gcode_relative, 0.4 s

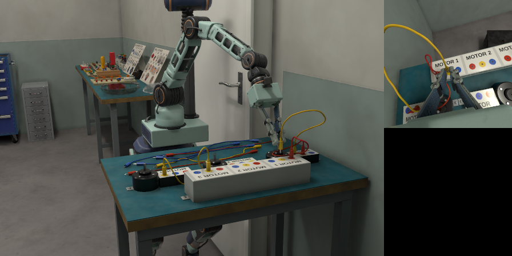R 719 166 953, 60 1 -80, 3 -100 2, 11. Base. Camera 1827 -480 1333, -92 30 -26, 32 95 -2

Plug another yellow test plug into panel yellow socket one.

G91 G1 X2.1 Y2.2 Z-8.6 A0.4 B-0.8 C-0.2 S0.2
